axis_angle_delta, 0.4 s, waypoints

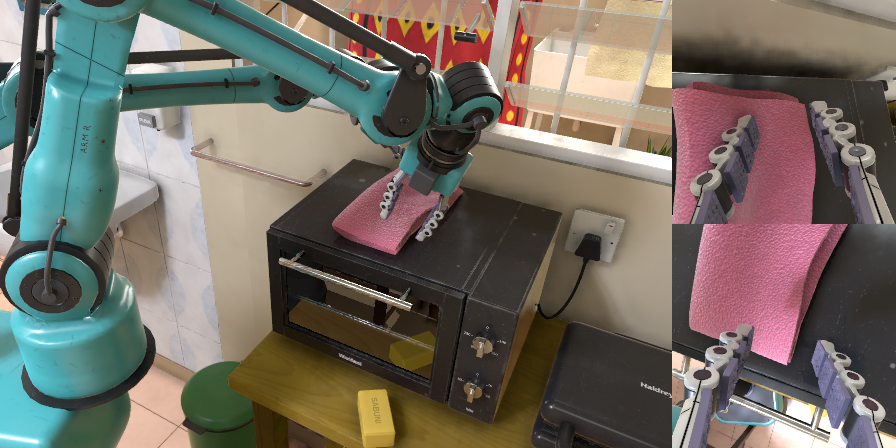R 296 -595 324, 35 23 -91, -29 -89 -34, 53. L 492 -630 329, 33 -61 -72, -25 -79 56, 46. Camera -456 -592 784, 84 12 -54, 15 -99 1

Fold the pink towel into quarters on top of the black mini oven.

right position: -2.5 0.1 4.6; gripper: 5.6
left position: -1.0 2.1 4.3; rotation: -0.99 -0.16 -0.04 0.5; gripper: 5.0
